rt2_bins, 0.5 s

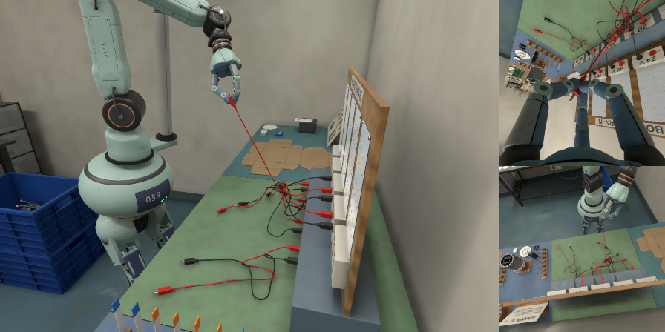R 343 121 404, 47 -33 -82, 76 62 19, 3, tips 0 -12 145, 3 2 142, -11 7 146. Base. Camera 860 -543 556, -52 75 -40, 82 57 -1

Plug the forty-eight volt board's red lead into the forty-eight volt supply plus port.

0 123 126 136 128 128 128 238 128 128 128 128 128 128 128 128 128 128 128 128
